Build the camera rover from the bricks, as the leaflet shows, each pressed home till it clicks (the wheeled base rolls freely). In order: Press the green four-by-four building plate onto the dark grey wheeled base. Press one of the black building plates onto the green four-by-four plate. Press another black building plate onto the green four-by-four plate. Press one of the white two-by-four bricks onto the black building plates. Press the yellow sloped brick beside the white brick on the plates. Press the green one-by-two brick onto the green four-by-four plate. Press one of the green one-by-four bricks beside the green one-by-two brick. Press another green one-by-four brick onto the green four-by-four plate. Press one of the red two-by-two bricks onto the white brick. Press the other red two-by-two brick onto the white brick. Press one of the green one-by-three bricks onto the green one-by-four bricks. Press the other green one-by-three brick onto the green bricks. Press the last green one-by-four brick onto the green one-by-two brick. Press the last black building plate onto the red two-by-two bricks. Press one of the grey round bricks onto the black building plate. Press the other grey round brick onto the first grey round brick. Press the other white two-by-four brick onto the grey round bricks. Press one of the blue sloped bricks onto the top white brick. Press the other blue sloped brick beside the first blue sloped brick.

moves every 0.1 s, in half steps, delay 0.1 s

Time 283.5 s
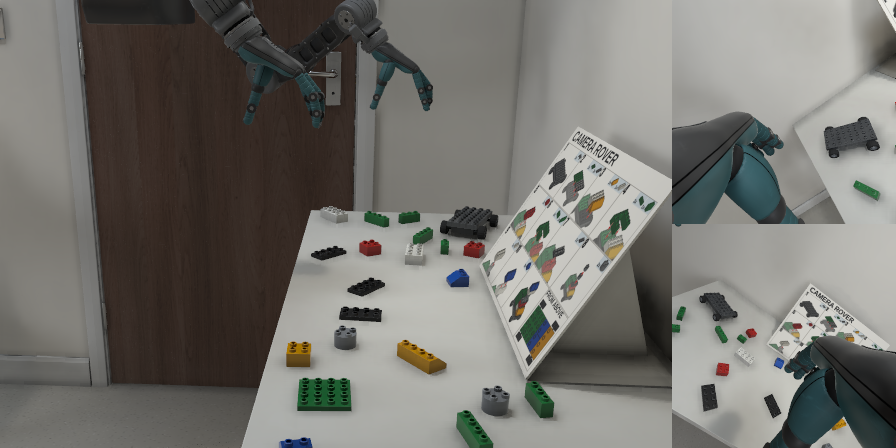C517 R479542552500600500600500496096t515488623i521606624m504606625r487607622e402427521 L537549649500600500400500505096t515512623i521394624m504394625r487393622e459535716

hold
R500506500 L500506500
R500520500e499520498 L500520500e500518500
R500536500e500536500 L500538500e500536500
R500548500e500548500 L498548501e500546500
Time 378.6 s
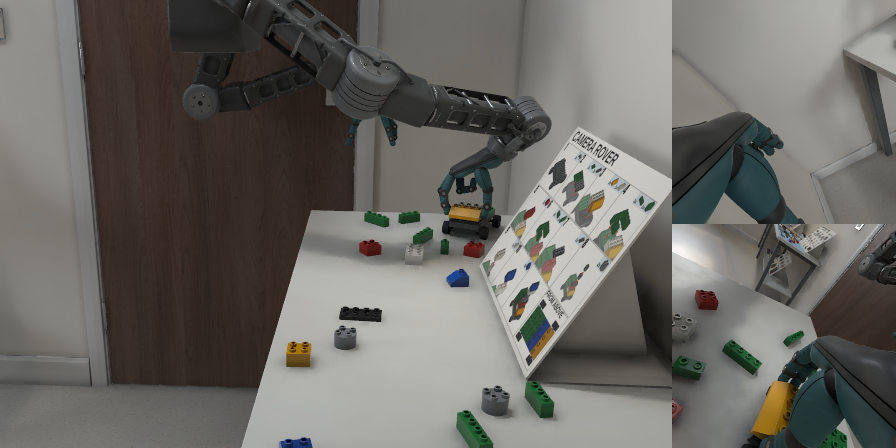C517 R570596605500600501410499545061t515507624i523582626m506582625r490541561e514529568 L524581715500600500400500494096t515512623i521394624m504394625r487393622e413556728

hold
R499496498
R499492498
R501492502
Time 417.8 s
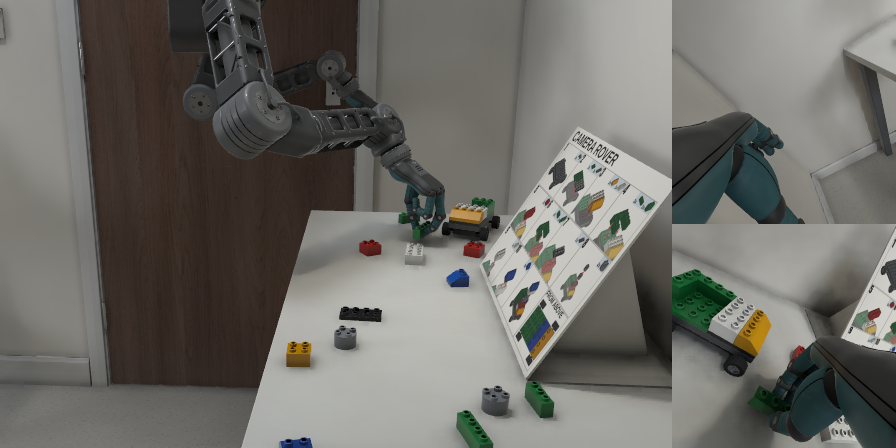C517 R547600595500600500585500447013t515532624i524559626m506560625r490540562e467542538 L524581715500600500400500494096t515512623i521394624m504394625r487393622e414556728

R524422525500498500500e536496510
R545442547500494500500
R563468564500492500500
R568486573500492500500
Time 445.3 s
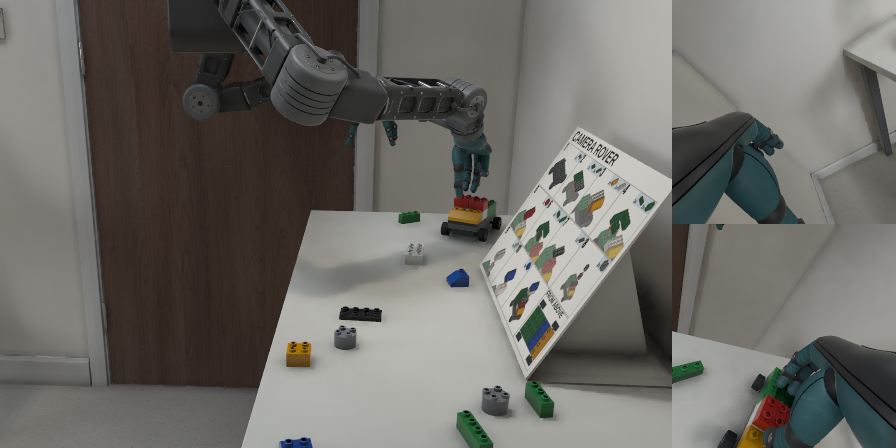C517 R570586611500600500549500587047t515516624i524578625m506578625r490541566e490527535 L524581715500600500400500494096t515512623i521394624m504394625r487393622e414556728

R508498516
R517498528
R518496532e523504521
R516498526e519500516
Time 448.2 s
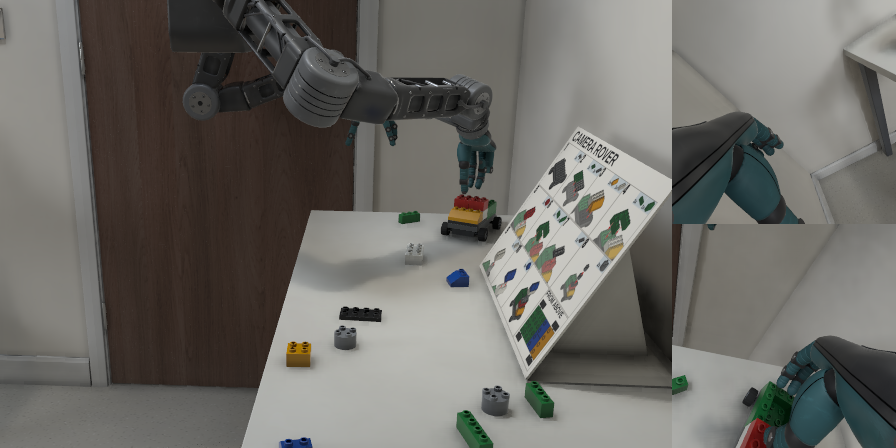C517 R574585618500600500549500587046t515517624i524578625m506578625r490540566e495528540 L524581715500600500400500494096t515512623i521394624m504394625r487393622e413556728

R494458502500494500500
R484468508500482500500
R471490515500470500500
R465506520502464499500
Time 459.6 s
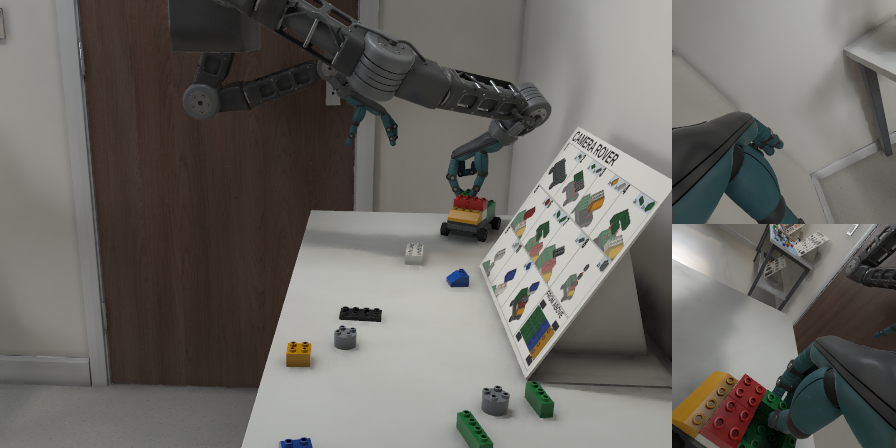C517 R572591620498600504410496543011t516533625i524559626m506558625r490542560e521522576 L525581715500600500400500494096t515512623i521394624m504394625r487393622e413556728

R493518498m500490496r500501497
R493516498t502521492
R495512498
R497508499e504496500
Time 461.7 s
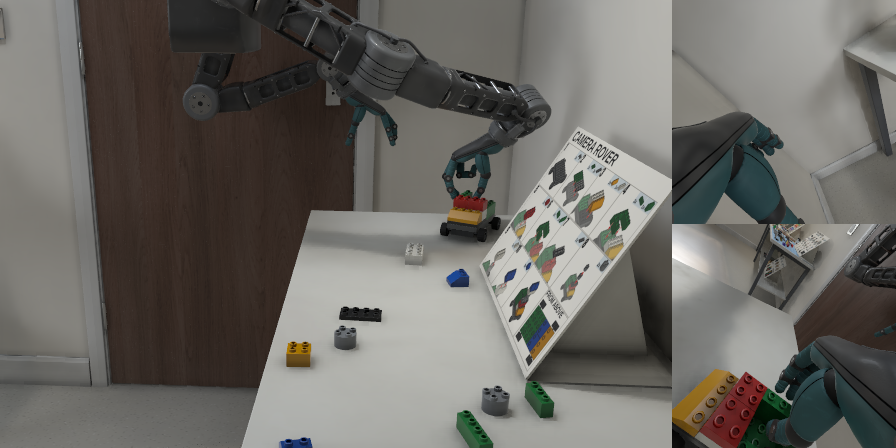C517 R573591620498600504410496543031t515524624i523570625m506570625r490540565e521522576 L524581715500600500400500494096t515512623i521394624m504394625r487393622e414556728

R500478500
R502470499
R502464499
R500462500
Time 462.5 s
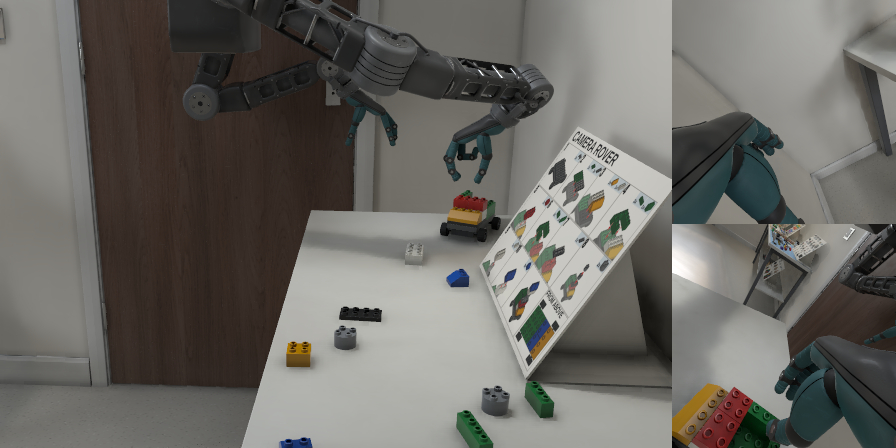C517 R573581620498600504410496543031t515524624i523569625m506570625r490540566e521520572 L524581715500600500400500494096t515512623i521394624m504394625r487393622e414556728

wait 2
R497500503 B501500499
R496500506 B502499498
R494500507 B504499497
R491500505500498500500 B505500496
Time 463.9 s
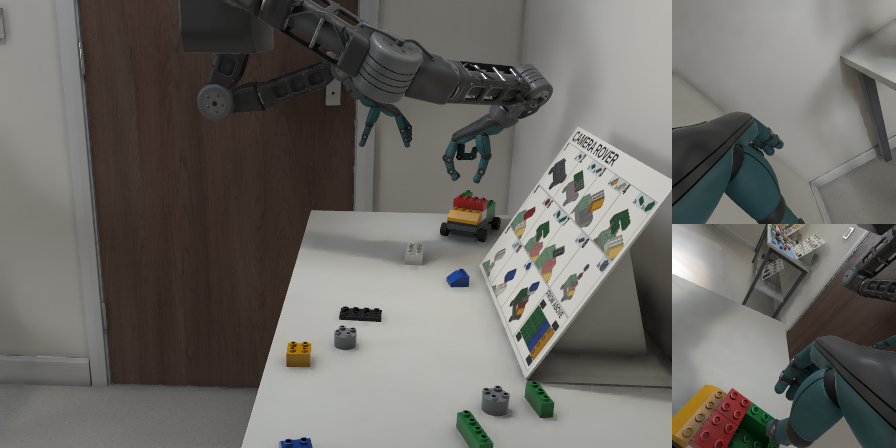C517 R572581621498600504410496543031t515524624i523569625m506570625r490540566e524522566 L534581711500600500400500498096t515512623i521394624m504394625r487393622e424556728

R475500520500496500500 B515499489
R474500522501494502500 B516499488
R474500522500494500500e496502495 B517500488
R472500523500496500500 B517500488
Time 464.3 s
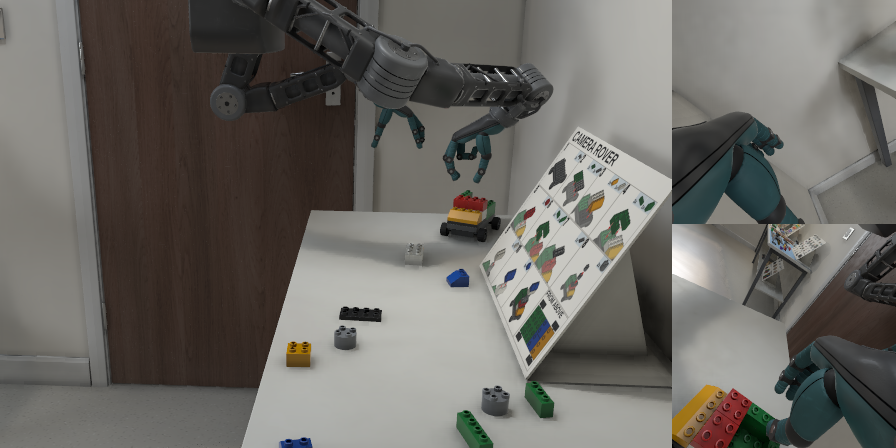C517 R572581620497600504410496543031t515524624i523569625m506570625r490540566e526524563 L542581707500600500400500501096t515512623i521394624m504394625r487393622e433556728

R472500523502496499500 B517499487
R469500520501494502500 B517499487
R471500519501494502500 B517500487
R472500523500494500500 B517501487
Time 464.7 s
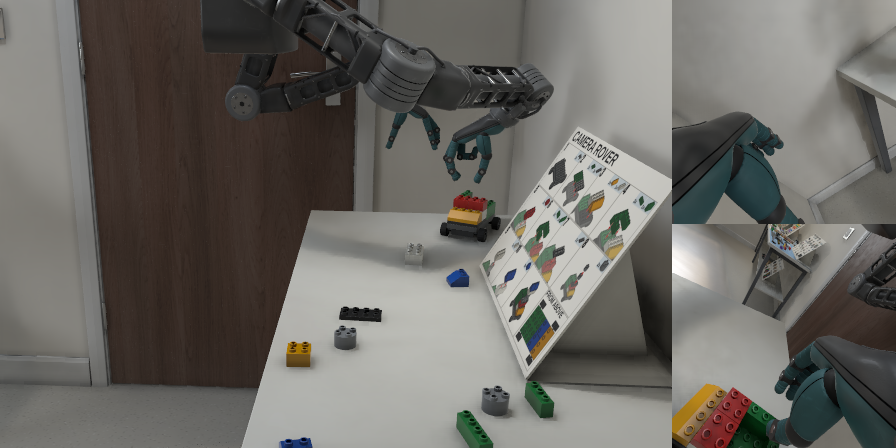C517 R572581620498600504410496543031t515524624i523569625m506570625r490540566e528525559 L552581703500600500400500505096t515512623i521394624m504394625r487393622e443556729

R471500524500496500500 B518501487
R469500520500496500500 B518500487
R473500519500494500500 B517500487
R475500518500494500500 B516501487
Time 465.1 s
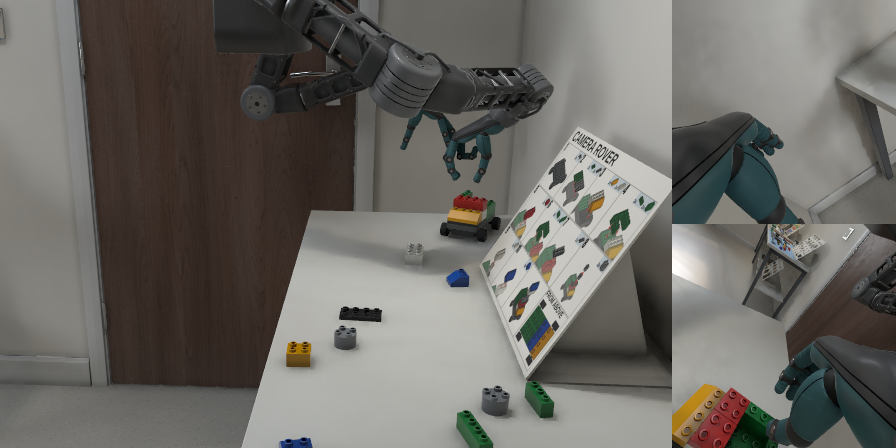C517 R572581621498600504410496543031t515524624i523569625m506570625r490540566e531527556 L561581700500600500400500509096t515512623i521394624m504394625r487393622e453556729

R472500521 B516501488
R473500519501496502500 B516501488
R477500513500496500500 B515501489
R478500515500494500500 B514501489
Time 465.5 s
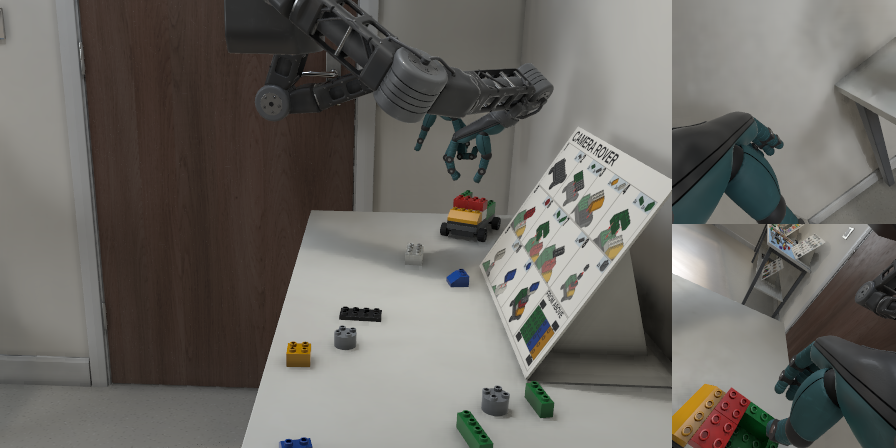C517 R572581621498600504410496543031t515524624i523569625m506570625r490540566e533529553 L569581696500600500401500512096t515512623i521394624m504394625r487393622e463556729

R476500515 B513501490
R478500515501496502500 B512501491
R483500511 B511501492
R485500510500496500500 B510502492
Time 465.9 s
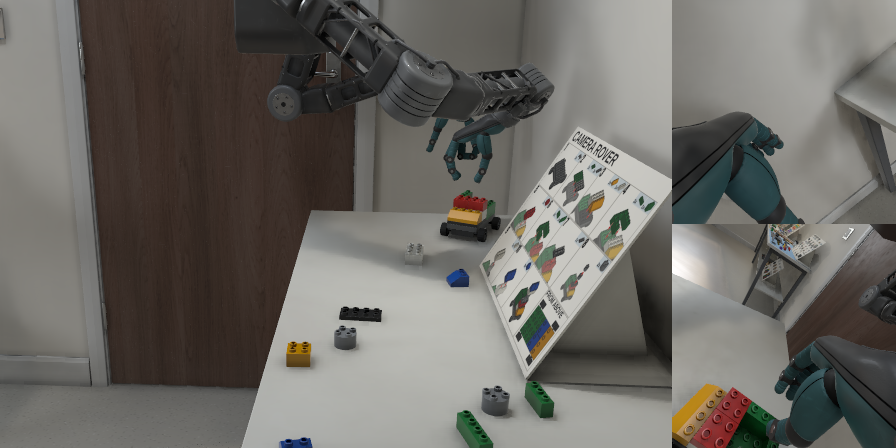C517 R573581620497600504410496543031t515524624i523569625m506570625r490540566e534530551 L576581693500600500401500515096t515512623i521394624m504394625r487393622e471556729

R485500510 B509502493
R486500509 B508501494
R489500504500498500500 B506500495
R491500504 B505500496
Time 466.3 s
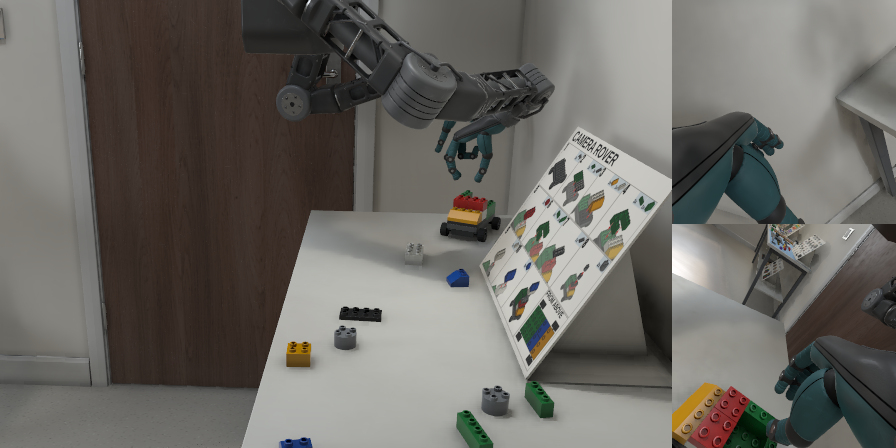C517 R573581621498600504410496543031t515524624i523569625m506570625r490540566e536531550 L581581691500600500402500517096t515512623i521394624m504394625r487393622e477556729

R491500505 B504501498
B502501499
hold
hold
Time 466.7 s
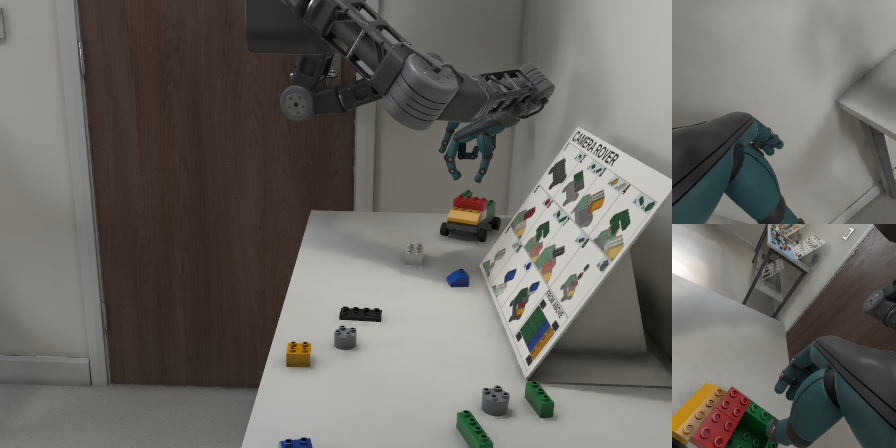C517 R573581621498600504410496543031t515524624i523569625m506570625r490540566e536531550 L583581690500600500402500518096t515512623i521394624m504394625r487393622e479556729

hold
hold
hold
L500504500
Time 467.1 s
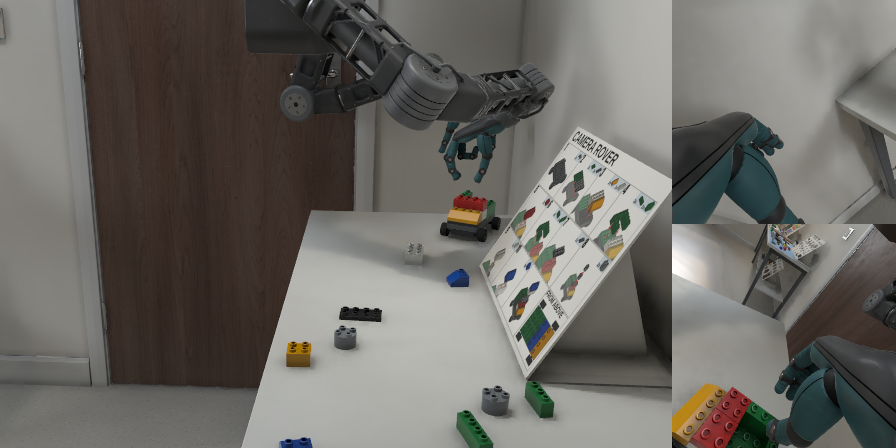C517 R573581621498600504410496543031t515524624i523569625m506570625r490540566e536531550 L583581690500600500402500518096t515512623i521394624m504394625r487393622e479556729

R500498500e501508497 L500510500e500510500
Re503514497 L500520500e500522500
Re504520494 L500526500e502530499
Re504524494 L499530498e500534500
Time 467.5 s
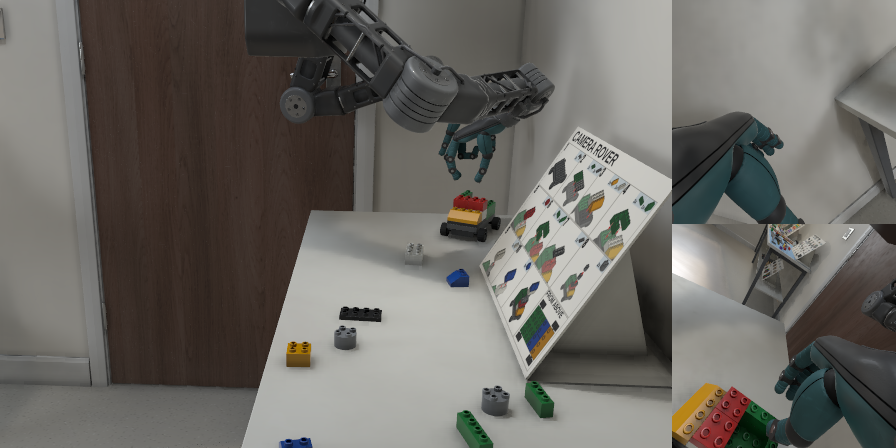C517 R573581621498600504410496543031t515524624i523569625m506570625r490540566e536532549 L583584690500600500402500518096t515512623i521394624m504394625r487393622e479558729

Re505528496 L500536500e500538500
Re507528495 L500540500e500540500
Re507528495 L500540500e500540500
Re507528497 L500538500e500540500
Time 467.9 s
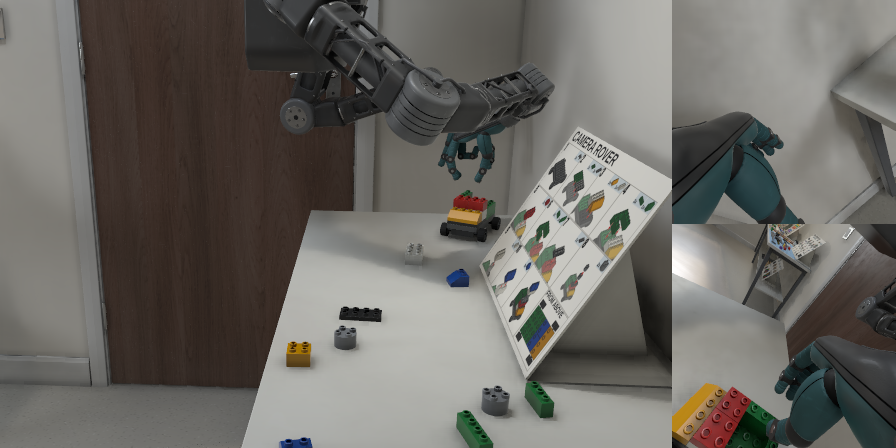C517 R573581621498600504410496543031t515524624i523569625m506570625r490540566e537538548 L583591690500600500402500518096t515512623i521394624m504394625r487393622e479566729

Re507526497 L500536500e500538500
R500500500e506524498 L500532500e500532500
R502502499e504520499 L500526500e500526500
Re504514499 L500518500e500518500
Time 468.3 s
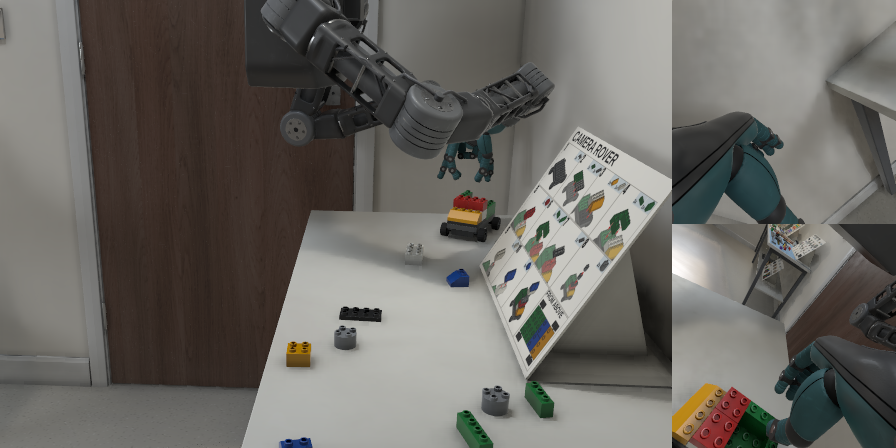C517 R573581621498600504410497543031t515524624i523569625m506570625r490540566e539543548 L583599690500600500402500518096t515512623i521394624m504394625r487393622e479574729

L500510500e500510500
hold
hold
R479502484498506501500e488486468
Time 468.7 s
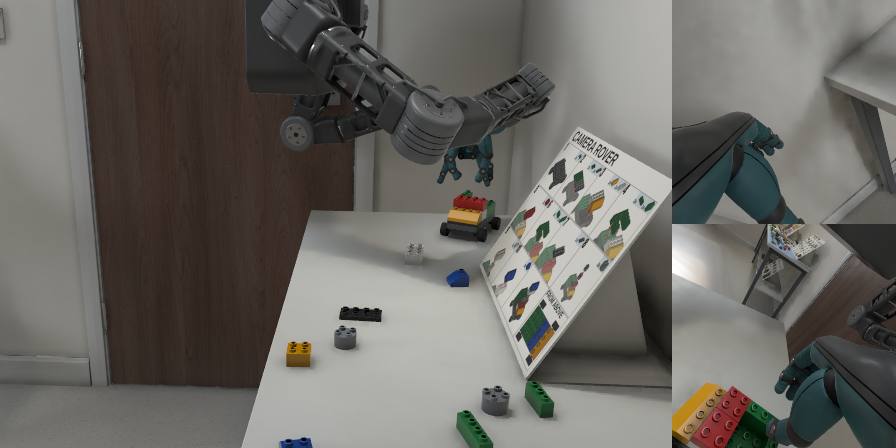C517 R573581621498600504410496543031t515524624i523569625m506570625r490540566e539545548 L583601690500600500402500518096t515512623i521394624m504394625r487393622e479576729

R456504468498514501500e467482442
R433504448497522499500e438488421
R415506438498526501500
R409506434496528501500
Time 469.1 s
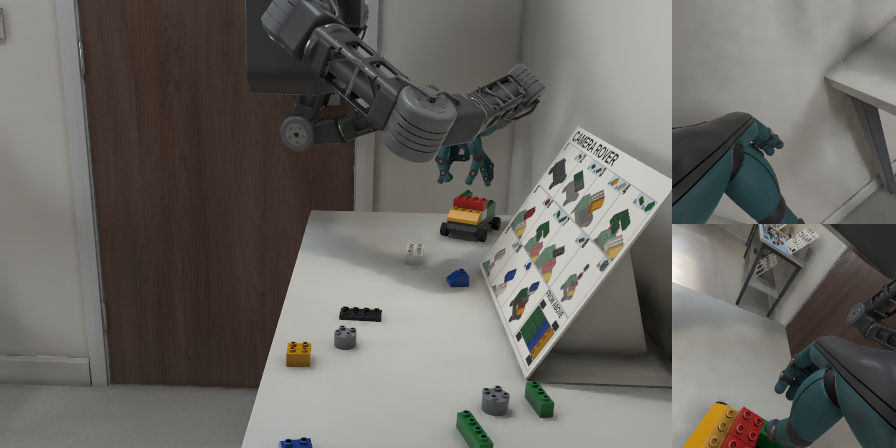C517 R565581615498600502414497551030t515524624i523569625m506570625r490540566e533543537 L583601690500600500402500518096t515512623i521394624m504394625r487393622e479576729

R409506434496528501500
R409506434496528500500
R415506438496526501500
R445502461498516501500
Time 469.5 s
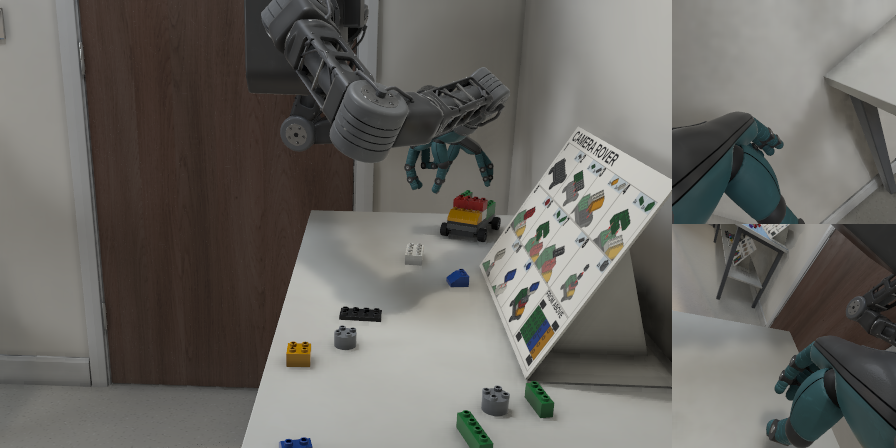C517 R546582601499600500426499567030t515524624i523569625m506570625r490540566e510538520 L583601690500600500402500518096t515512623i521394624m504394625r487393622e479576729

R480500486
hold
hold
hold
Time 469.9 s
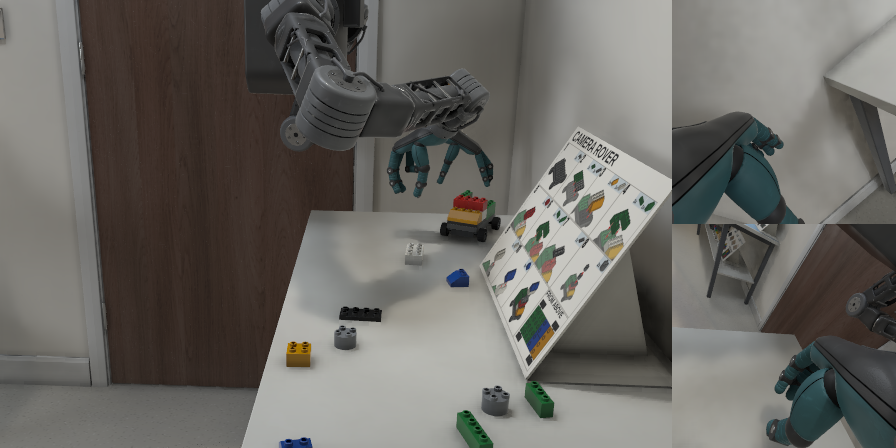C517 R539583596499600499431500572030t515524624i523569625m506570625r490540566e501533514 L583601690500600500402500518096t515512623i521394624m504394625r487393622e479576729

hold
R502502499
R502502499
hold
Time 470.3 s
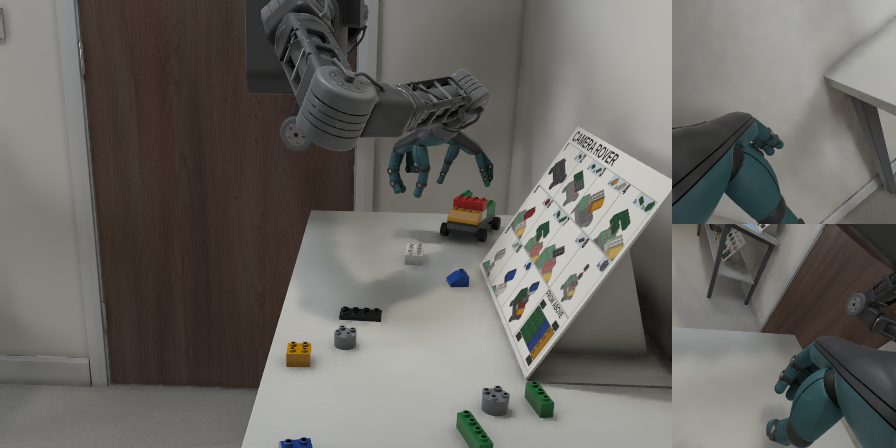C517 R539583595499600499431500572030t515524624i523569625m506570625r490540566e501534514 L583601690500600500402500518096t515512623i521394624m504394625r487393622e479576729

R499500498
hold
hold
Re493516505
Re486534514
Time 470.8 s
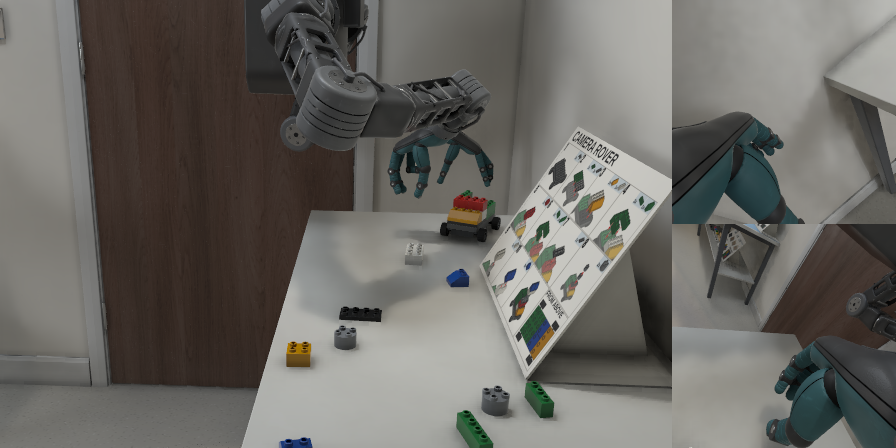C517 R539583595499600499431500572030t515524624i523569625m506570625r490540566e501533514 L583601690500600500402500518096t515512623i521394624m504394625r487393622e479576729

Re484544519
Re482546522
Re481550524
R500500500e481552529
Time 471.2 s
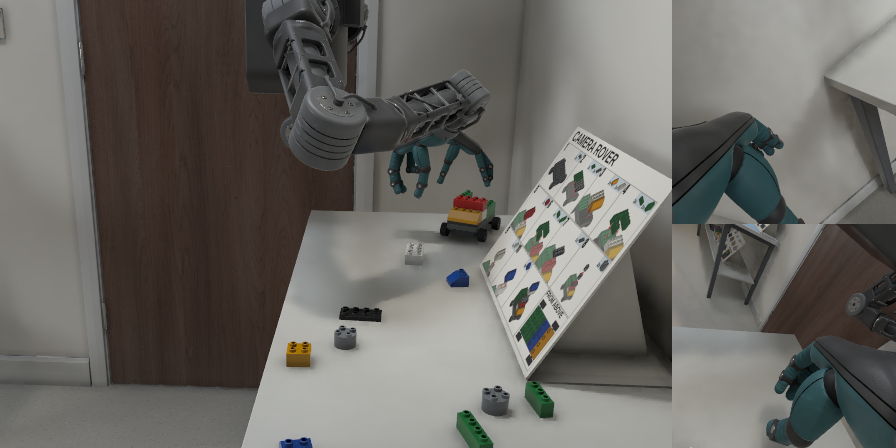C517 R539583595499600499431500572030t515524624i523569625m506570625r490540566e498541518 L583601690500600500402500518096t515512623i521394624m504394625r487393622e479576729

Re481556535
R499500503e481556539
Re482552539
R500500500
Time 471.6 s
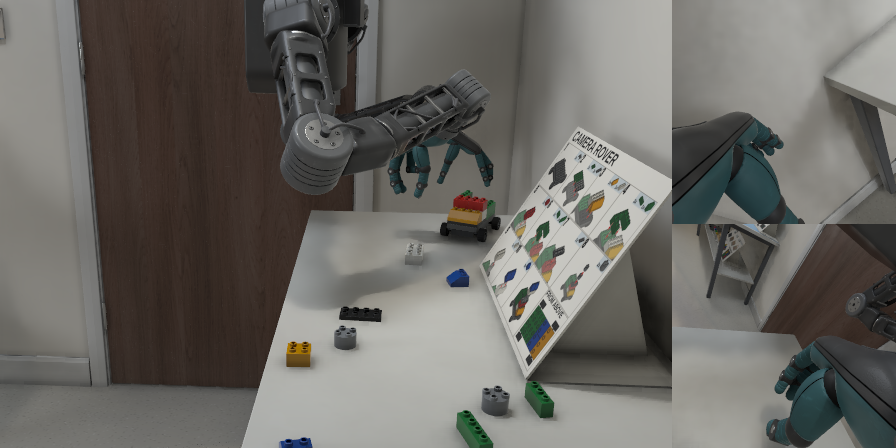C517 R539583595499600499431500572030t515524624i523569625m506570625r490540566e494553524 L583601690500600500402500518096t515512623i521394624m504394625r487393622e479576729

hold
hold
hold
hold
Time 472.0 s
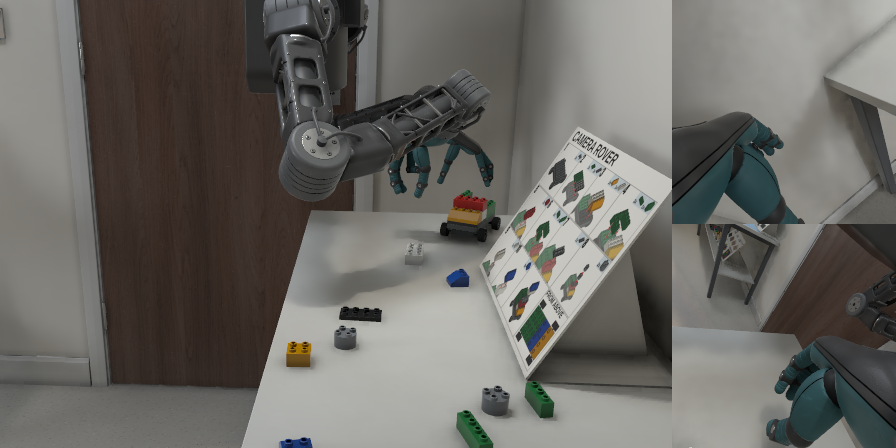C517 R539583595499600499431500572030t515524624i523569625m506570625r490540566e493556527 L583601690500600500402500518096t515512623i521394624m504394625r487393622e479576729

R465502475498512501500e453452456
R433504446498522501500e407402422
R427504438497524499500
R448504451497518499500
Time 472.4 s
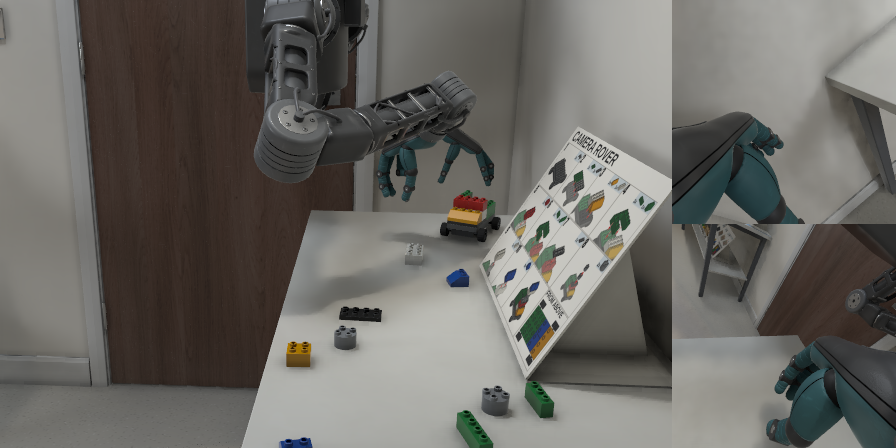C517 R530584588498600498438501579030t515524624i523569625m506570625r490540566e484547519 L583601690500600500402500518096t515512623i521394624m504394625r487393622e479576729

R464502462499516498500
R469502463500516500500
R469502463498512501500e507324461
R477502466497510499500e536314478
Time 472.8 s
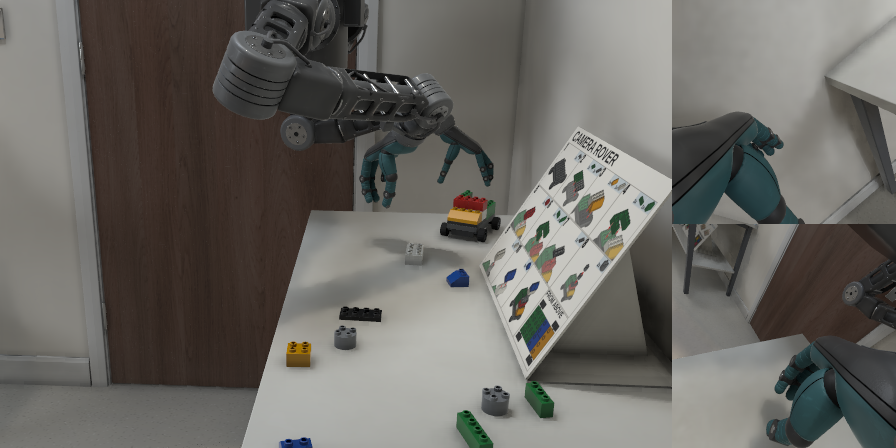C517 R522584580499600497448502585030t515524624i523569625m506570625r490540566e472521509 L583601690500600500402500518096t515512623i521394624m504394625r487393622e479576729

R484500468499512498500e532340499
R484502470499514498500e519376512
R484502468499514498500
R481502467498512501500
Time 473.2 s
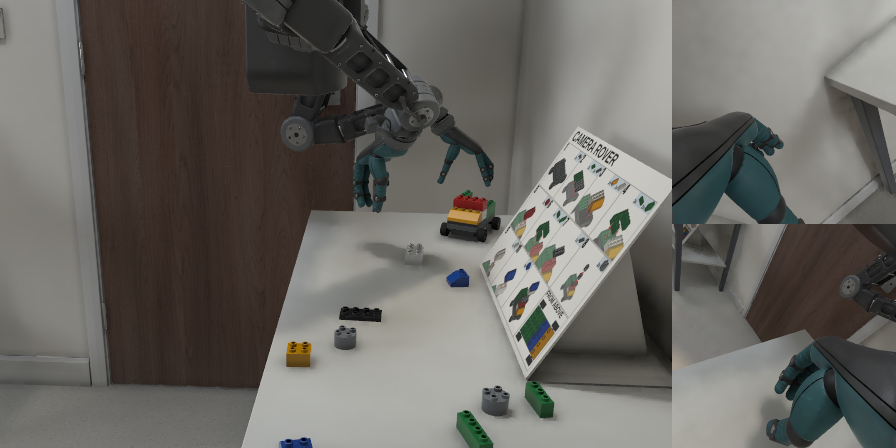C517 R518585573499600495455504589030t515524624i523569625m506570625r490540566e477488507 L583601690500600500402500518096t515512623i521394624m504394625r487393622e479576729

R481504460498516501500
R476506443497526499500
R476506419494534496500
R482506406494538496500
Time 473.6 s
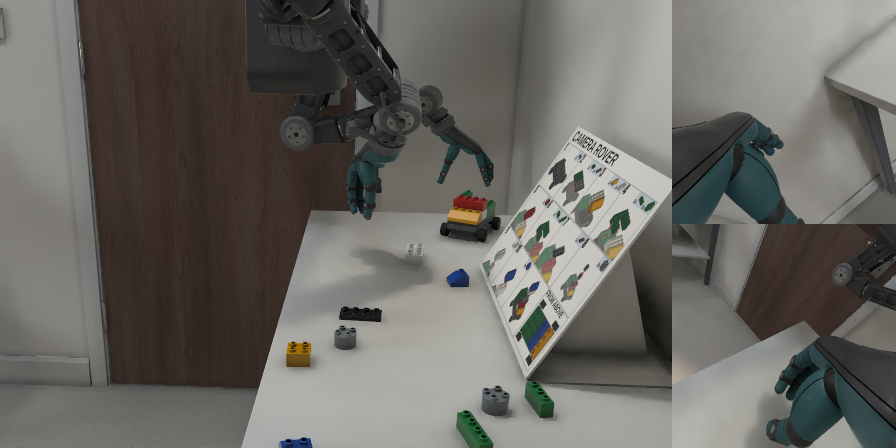C517 R514586563499600494470506595030t515524624i523569625m506570625r490540566e475473511 L583601690500600500402500518096t515512623i521394624m504394625r487393622e479576729

R487506404494538496500
R494508404496538495500
R496508403496538495500e469488514
R494508404494538496500
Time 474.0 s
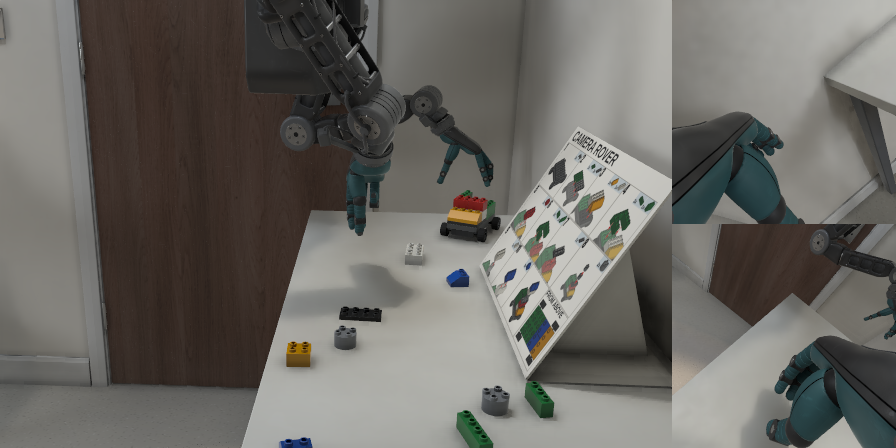C517 R512587543501600491498509600030t515524624i523569625m506570625r490540566e466465516 L583601690500600500402500518096t515512623i521394624m504394625r487393622e479576729

R493508402494538496500
R496508403494538496500e456520504
R496508403494538496500e449532502
R496508403495538493500e445542501
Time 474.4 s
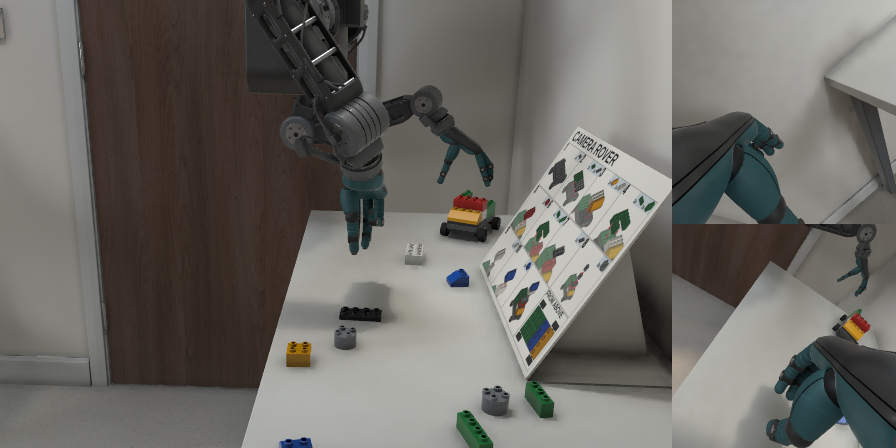C517 R511588522501599487526512596030t515524624i523569625m506570625r490540566e459466518 L583601690500600500402500518096t515512623i521394624m504394625r487393622e479576729

R496510403495538493500e453540501
R496510403493538494500e460542500
R498508403493538494500e466544500
R504508402495538491500e471548498
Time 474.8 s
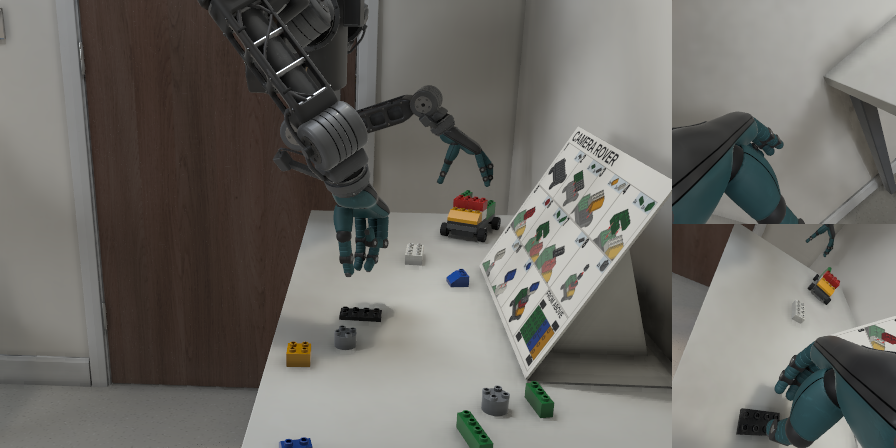C517 R511590501502599484552513584030t515524624i523569625m506570625r490540566e449474518 L583601690500600500402500518096t515512623i521394624m504394625r487393622e479576729

R515508403495536491500e485550493
R532508403495536493500e501554485
R550506406495536493500
R568506414495532491500
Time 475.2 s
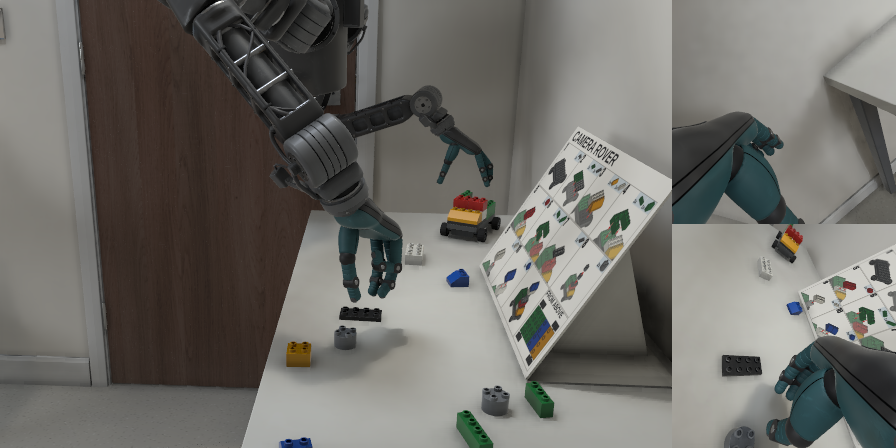C517 R515592480502598481573511567030t515524624i523569625m506570625r490540566e446485516 L583601690500600500402500518096t515512623i521394624m504394625r487393622e479576729

R579506421495530493500
R584506423495528493500
R587506425495526493500
R585506425495526493500
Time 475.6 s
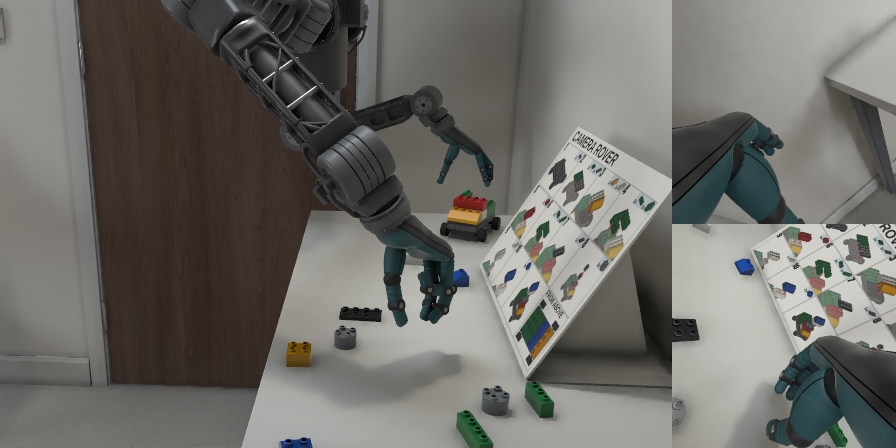C517 R531593463503598478586508550030t515524624i523569625m506570625r490540566e456494511 L583601690500600500402500518096t515512623i521394624m504394625r487393622e479576729

R586506427495528493500
R588506426495528491500
R588506426495526491500
R587506425495526491500
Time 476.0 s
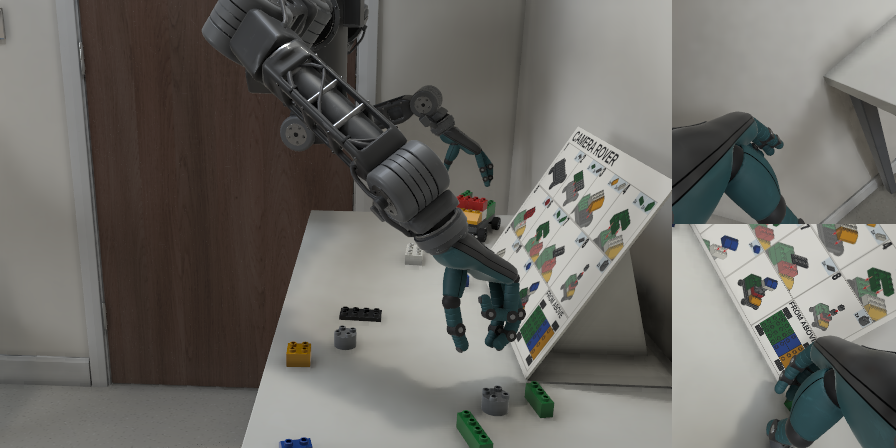C517 R549594448503597476595504531030t515524624i523569625m506570625r490540566e470504507 L583601690500600500402500518096t515512623i521394624m504394625r487393622e479576729

R579506432495526493500
R565504446496520495500
R542504463496514495500
R521502481
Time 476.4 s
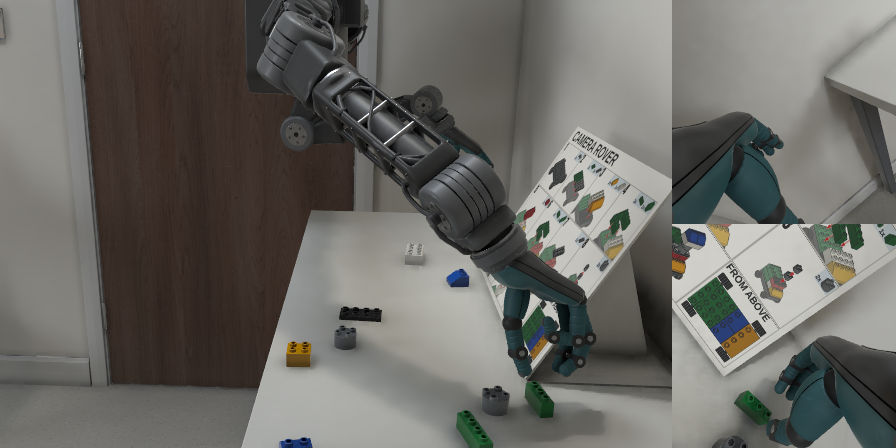C517 R564595435504597474599500516030t515524624i523569625m506570625r490540566e488514507 L583601690500600500402500518096t515512623i521394624m504394625r487393622e479576729

hold
hold
hold
hold
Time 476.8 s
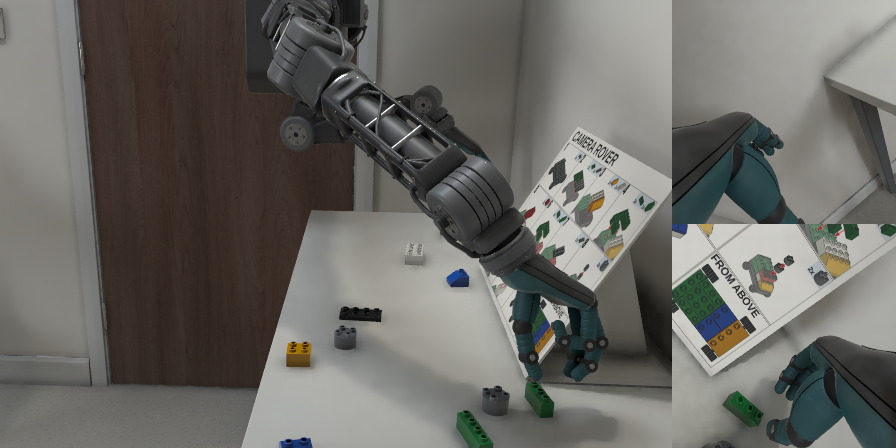C517 R566595433504596473599500514030t515524624i523569625m506570625r490540566e492516507 L583601690500600500402500518096t515512623i521394624m504394625r487393622e479576729

hold
R501500502
hold
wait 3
Re494510502
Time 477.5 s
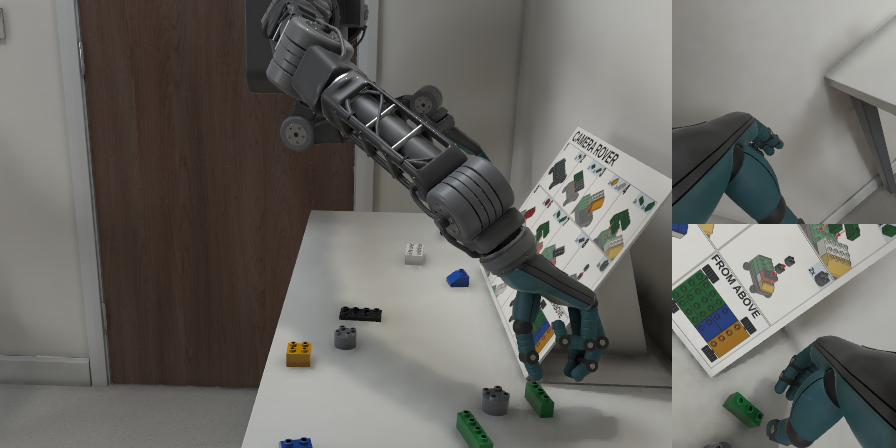C517 R566595434504596473599500514030t515524624i523569625m506570625r490540566e492516507 L583601690500600500402500518096t515512623i521394624m504394625r487393622e479576729

hold
R498504501e494516502
Re493516505
R498502501
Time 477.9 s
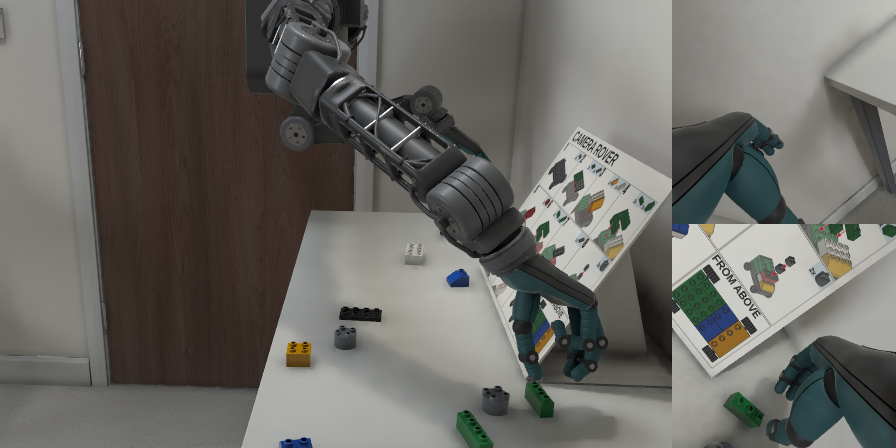C517 R566595434504596473599500514030t515524624i523569625m506570625r490540566e491518508 L583601690500600500402500518096t515512623i521394624m504394625r487393622e479576729

Re494514502
Re493522505
hold
R501502502e499516503
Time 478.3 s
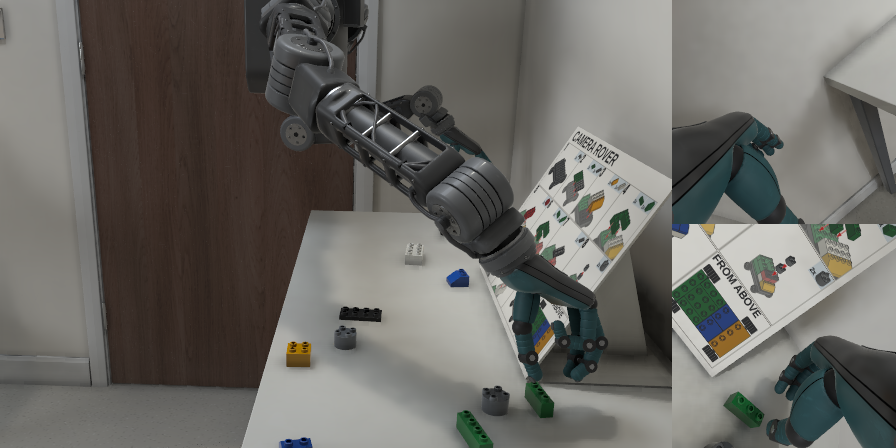C517 R566595433504596473599500514030t515524624i523569625m506570625r490540566e489522508 L583601690500600500402500518096t515512623i521394624m504394625r487393622e479576729

Re498520505
Re498520505
Re498522507
R500500500e500522506
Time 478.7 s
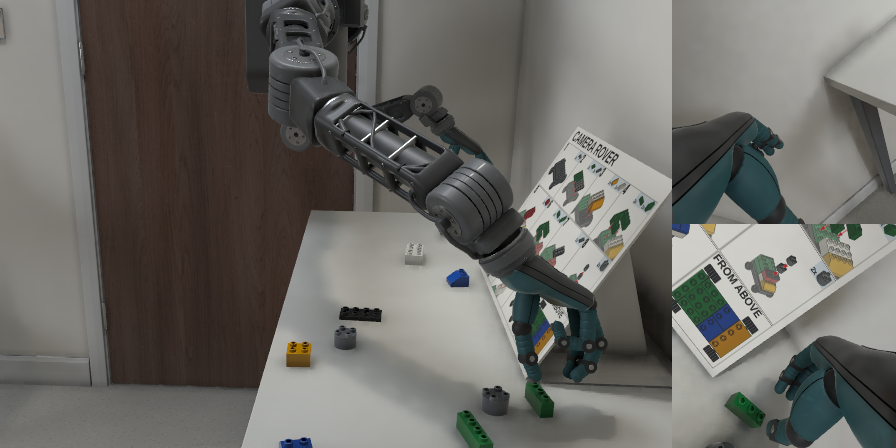C517 R566595434504596473599500514030t515524624i523569625m506570625r490540566e489526509 L583601690500600500402500518096t515512623i521394624m504394625r487393622e479576729

R501502502501500502500e503522507
Re505522509
Re506524511
Re506524511
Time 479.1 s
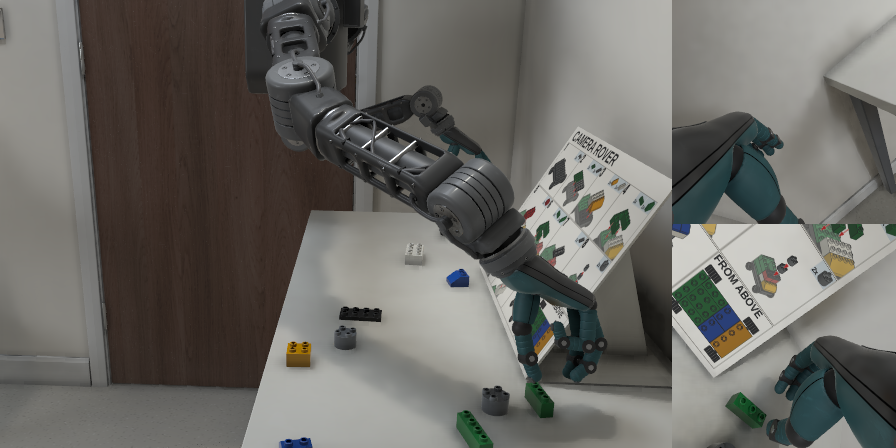C517 R566595434504596473599500514030t515524624i523569625m506570625r490540566e490530511 L583601690500600500402500518096t515512623i521394624m504394625r487393622e479576729

Re508524510
Re509522512
hold
hold
